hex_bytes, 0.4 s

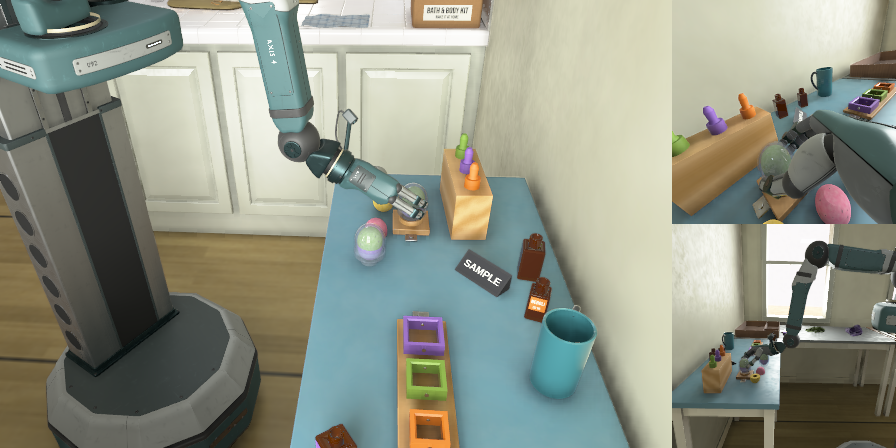R 130 554 872, 69 62 38, 48 0 -88, 48, tips 18 13 125, 22 76 126, 4 76 125. Camera 617, -1 57 82, 100 2 0

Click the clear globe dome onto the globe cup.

8008008008008008004517F07238088078DA8087FE8C2808
